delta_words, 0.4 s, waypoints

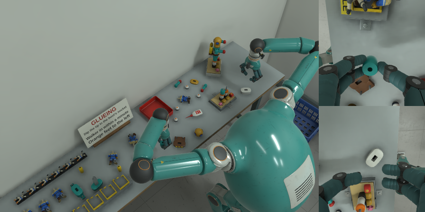R 457 1355 1218, 1 100 0, 65 -1 -76, 29, tips 0 -24 130, 12 23 131, -12 22 130. L -30 1398 830, 0 100 1, -66 -1 75, 17, tips 0 16 145, 12 -17 146, -12 -17 147. Base. Camera 1475, -3 80 60, 100 3 0

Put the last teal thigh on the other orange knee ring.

R right 0 open 1t500499500i500500500m500500500 L right 100 up 22 away 89 tipaway 0 close 15t500493498i500505498m500507497 B500500500
